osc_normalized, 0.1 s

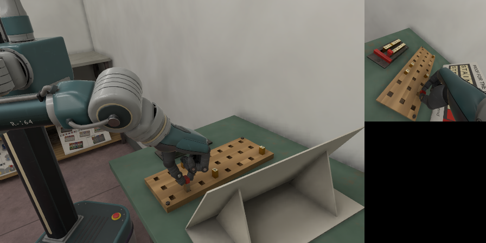R 632 -300 48, 1 0 -100, 72 70 0, 0, tips 15 36 124, 16 56 125, 6 43 72, -10 40 64, -21 39 57. Camera 738 -672 353, -24 87 -43, 97 23 -9

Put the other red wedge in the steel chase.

[-0.008, 0.021, 0.070, 0.000, 0.000, 0.000, 1.00, 0.000, 0.000, 0.000, 0.000, 0.000, 0.000, 0.000, 0.000, -0.006, 0.000, 0.000, -0.007, 0.000, 0.000, -0.007]
